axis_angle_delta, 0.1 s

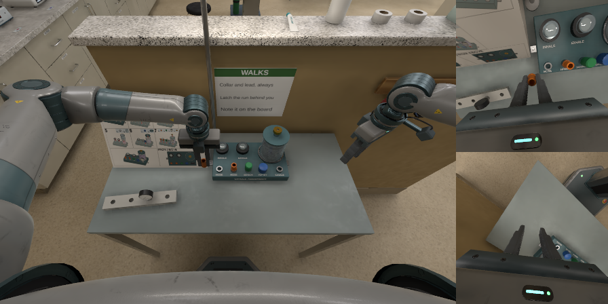R 487 -412 209, 0 0 -100, -50 87 0, 41. L 515 91 124, -1 1 -100, 0 -100 -1, 21. Base. Head 0 55. Camera 128 -2 750, 57 0 -82, 0 -100 0

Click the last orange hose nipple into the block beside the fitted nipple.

right position: 0.0 0.0 0.0
left position: 1.2 -4.9 -2.5; rotation: -0.67 -0.74 -0.02 0.5; gripper: 1.2
base: 0.0 0.0 0.0
